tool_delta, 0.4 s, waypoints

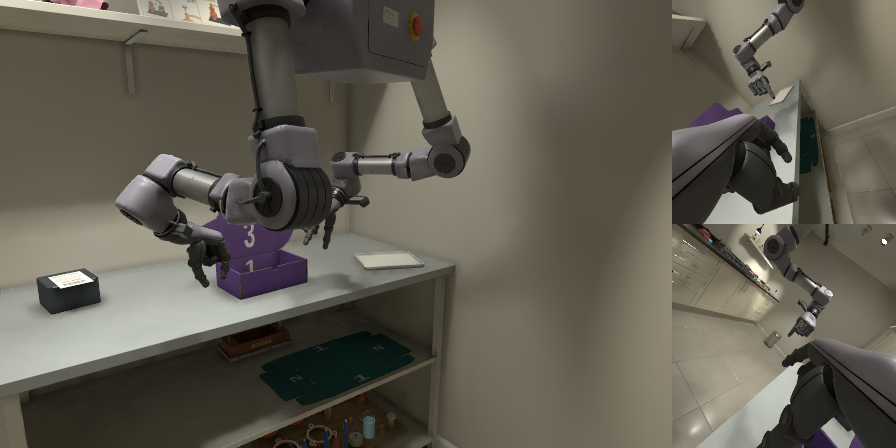R -58 303 1181, -27 93 -23, -49 -34 -80, 71, tips 15 -12 123, 26 105 125, 5 44 74, -11 40 66, -27 38 59. L -257 301 888, 9 99 15, -51 17 -84, 14, tips 15 -26 124, 22 -67 125, 5 -44 74, -11 -40 66, -27 -38 60. Base. Camera 461, 0 21 98, 100 0 0

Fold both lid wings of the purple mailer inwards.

R495517452500500500501t500500500i500500500m500500500r500500500l500500500 L500491449500500500501t500500500i500501500m500500500r500500500l500500500 B500500500
